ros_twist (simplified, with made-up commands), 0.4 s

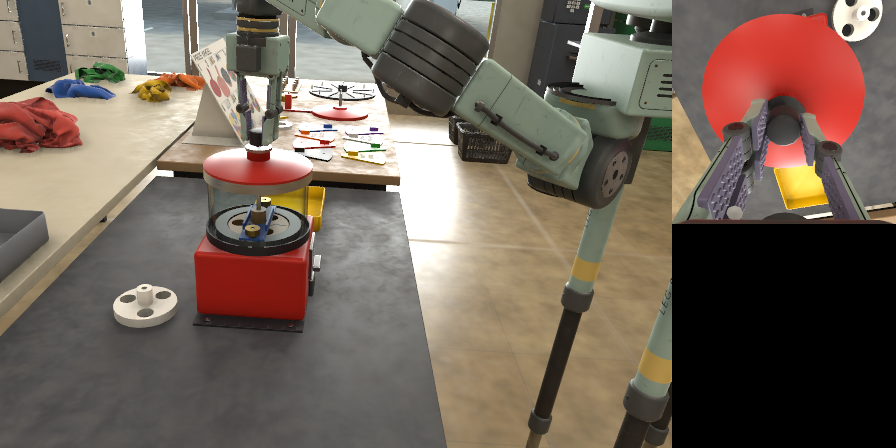R 713 -83 309, 0 0 -100, 97 -23 0, 28. Base. Camera 568 794 554, 1 -91 -42, -100 -4 6

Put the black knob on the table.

twist: {linear: {x: 0.000, y: 0.000, z: 0.009}, angular: {x: 0.00, y: 0.00, z: 0.54}}
gripper: {position: 0.019}
cmd_vel: {linear: {x: 0.000, y: 0.000}, angular: {z: 0.000}}
